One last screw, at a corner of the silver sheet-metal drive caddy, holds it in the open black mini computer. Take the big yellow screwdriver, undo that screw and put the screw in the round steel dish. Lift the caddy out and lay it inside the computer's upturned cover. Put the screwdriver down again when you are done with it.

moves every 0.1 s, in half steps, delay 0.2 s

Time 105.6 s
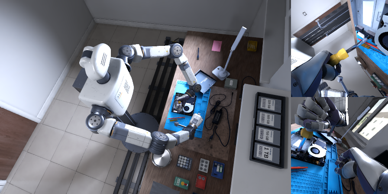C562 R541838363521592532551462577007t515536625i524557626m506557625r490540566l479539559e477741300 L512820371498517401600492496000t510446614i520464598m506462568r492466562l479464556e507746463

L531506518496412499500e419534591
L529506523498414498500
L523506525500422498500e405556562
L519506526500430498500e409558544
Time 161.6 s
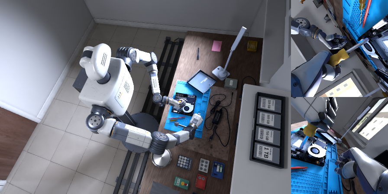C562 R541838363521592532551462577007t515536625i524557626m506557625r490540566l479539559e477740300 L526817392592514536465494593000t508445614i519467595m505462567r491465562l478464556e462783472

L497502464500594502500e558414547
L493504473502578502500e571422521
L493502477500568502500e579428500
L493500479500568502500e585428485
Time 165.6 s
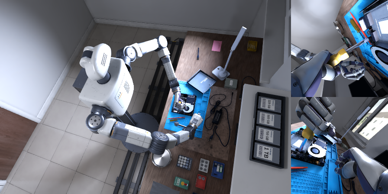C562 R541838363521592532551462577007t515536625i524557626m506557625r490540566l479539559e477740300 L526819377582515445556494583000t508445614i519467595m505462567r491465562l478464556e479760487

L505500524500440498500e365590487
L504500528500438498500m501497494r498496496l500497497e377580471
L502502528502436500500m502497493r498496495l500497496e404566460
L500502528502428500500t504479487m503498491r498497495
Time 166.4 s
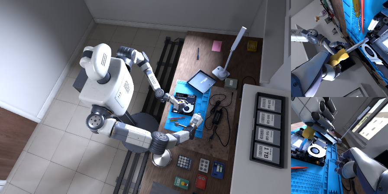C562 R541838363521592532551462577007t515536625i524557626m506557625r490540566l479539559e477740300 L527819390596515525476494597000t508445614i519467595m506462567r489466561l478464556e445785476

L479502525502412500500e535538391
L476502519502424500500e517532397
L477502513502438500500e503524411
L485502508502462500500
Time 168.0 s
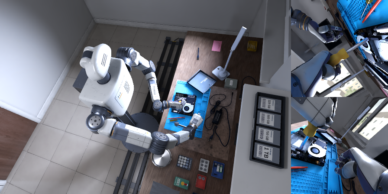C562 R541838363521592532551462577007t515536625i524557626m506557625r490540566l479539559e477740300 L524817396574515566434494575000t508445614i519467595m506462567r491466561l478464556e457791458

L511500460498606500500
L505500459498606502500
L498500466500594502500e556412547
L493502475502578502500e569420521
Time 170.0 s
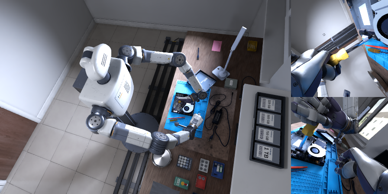C562 R541838363521592532551462577007t515536625i524557626m506557625r490540566l479539559e477740300 L505818373444515418582495443000t508445614i519467595m506462567r491466561l478464556e513747438

hold
L498500500
L498502500
L498506502
L500508500
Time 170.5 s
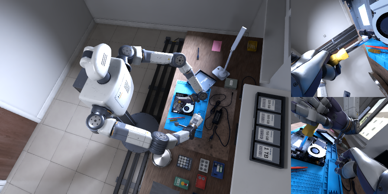C562 R541838363521592532551462577007t515536625i524557626m506557625r490540566l479539559e477740300 L504818373443516419581494442000t508445614i519467595m506462567r491466561l478464556e513747437

L500508500
L502506500500498500500
L506506497500484500500
L511506495500466500500
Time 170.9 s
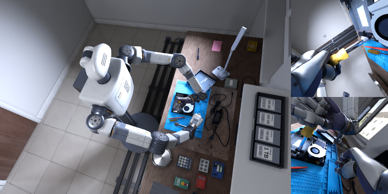C562 R541838363521592532551462577007t515536625i524557626m506557625r490540566l479539559e477740300 L504819373443516419581494442000t508445614i519467595m506462567r491466561l478464556e513749436

L522504495500442500500
L528504496498424500500
L532504500498414500500
L532504502498412500500e456498618
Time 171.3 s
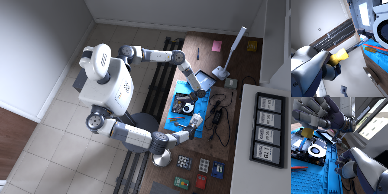C562 R541838363521592532551462577007t515536625i524557626m506557625r490540566l479539559e477740300 L508819371467517407594494466000t508445614i519467595m506462567r491466561l478464556e511747451

L533504508498412498500e447504609
L534504510498410498500e434516601
L532504516498412500500e421530595
L529504523498412500500e410544582
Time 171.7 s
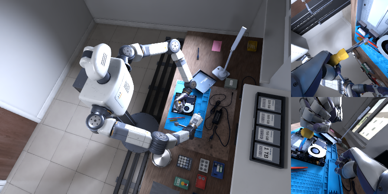C562 R541838363521592532551462577007t515536625i524557626m506557625r490540566l479539559e477740300 L515819371517516403598494516000t508445614i519467595m506462567r491466561l478464556e504747468

L523504525498420498500e404554567
L517504526500428498500e403558549
L513504525500434498500e405562532
L511504523500438498500e396572519
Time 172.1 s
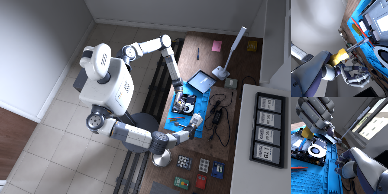C562 R541838363521592532551462577007t515536625i524557626m506557625r490540566l479539559e477740300 L523819375567516428574494567000t508445614i519467595m506462567r491466561l478464556e489754483

L507504521500440498500e380584505
L505504526500440498500e369588488
L504504528500436498500e380582473
L502504530502434498500
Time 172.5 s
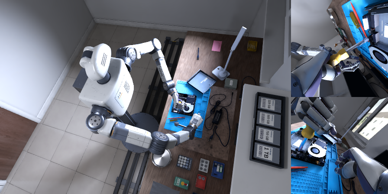C562 R541838363521592532551462577007t515536625i524557626m506557625r490540566l479539559e477740300 L527819381593516466535494593000t508445614i519467595m506462567r491466561l478464556e463771487

L498504531502426500500
L496504533502418500500
L490504534502414500500e461562412
L484504532504412499500e509548410
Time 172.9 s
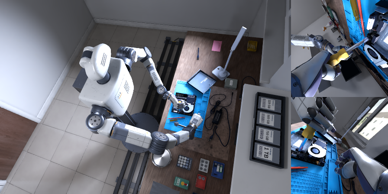C562 R541838363521592532551462577007t515536625i524557626m506557625r490540566l479539559e477740300 L527819388598516511490495599000t508445614i519467595m506462567r491466561l478464556e446785477

L479502527502412498500e538538402
L477502525502412500500e534538389
L476502519502424500500e517532397
L477502513502440500500e503524411
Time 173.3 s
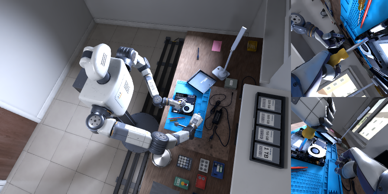C562 R541838363521592532551462577007t515536625i524557626m506557625r490540566l479539559e477740300 L524819395580516558442494581000t508445614i519467595m506462567r491466561l478464556e448791464

L485502508502462500500e499514442
L493502505502482500500
hold
hold
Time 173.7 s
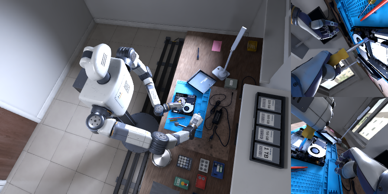C562 R541838363521592532551462577007t515536625i524557626m506557625r490540566l479539559e477740300 L519819399549516586414494550000t508445614i519467595m506462567r491466561l478464556e450796447

L500502500
L500498500
L500492500e523494505
L502486500502506500500e536488518
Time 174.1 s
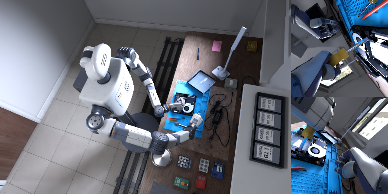C562 R541838363521592532551462577007t515536625i524557626m506557625r490540566l479539559e477740300 L519819399548516586413494549000t508445614i519467595m506462567r491466561l478464556e450796446

L510486497502524500500e536482542
L517492490500548500500e527472573
L524496481500574500500e534454609
L525498475500594500500e549430629
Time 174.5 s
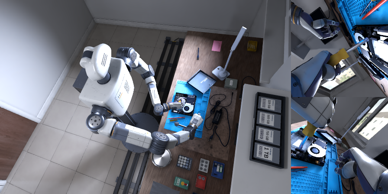C562 R541838363521592532551462577007t515536625i524557626m506557625r490540566l479539559e477740300 L521817399556515581419494558000t508445614i519467595m506462567r491466561l478464556e455794450

L522500469500604502500
L518500464500608502500
L509498459498608502500
L501498462498604502500
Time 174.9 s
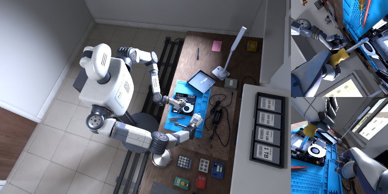C562 R541838363521592532551462577007t515536625i524557626m506557625r490540566l479539559e477740300 L527817391593514533467494594000t508445614i519467595m506462567r491466561l478464556e463783472

L496502468500590502500e558416543
L495504474502576502500e573422517
L493502477500568502500e580428496
L491500477500568502500e584428481
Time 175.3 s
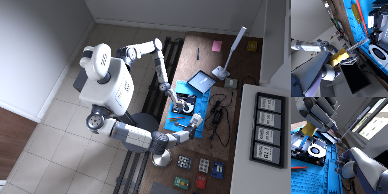C562 R541838363521592532551462577007t515536625i524557626m506557625r490540566l479539559e477740300 L527817382594514470531494595000t508445614i519467595m506462567r491466561l478464556e474764487

L487502477500570502500e588430465
L485502478502572502500e592434446
L477500477500584502500e595440423
L471500477500598500500e594452397
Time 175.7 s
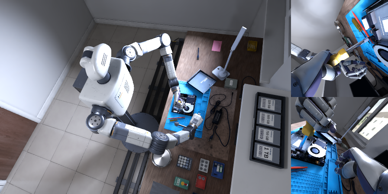C562 R541838363521592532551462577007t515536625i524557626m506557625r490540566l479539559e477740300 L523817375567515428574494567000t508445614i519467595m506462567r491466561l478464556e494748482

L464500482502608502500e580470385
L462500489504610501500e561496377
L459502495504610501500e543518374
L460502501502608500500
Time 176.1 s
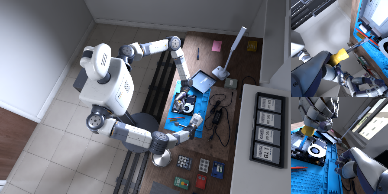C562 R541838363521592532551462577007t515536625i524557626m506557625r490540566l479539559e477740300 L515817371516515402599494516000t508445614i519467595m506462567r491466561l478464556e507742467

L466500504502592500500e517528379
L476498505502568500500e507522408
L484498504502540502500e499516448
L492498503e499506476
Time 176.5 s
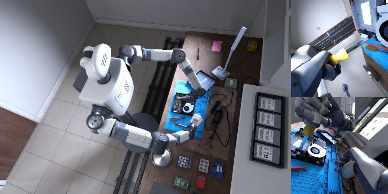C562 R541838363521592532551462577007t515536625i524557626m506557625r490540566l479539559e477740300 L505818373450516415585494448000t508445614i519467595m506462567r491466561l478464556e513747440

L498500502500504500500
L500500500
hold
L500500498
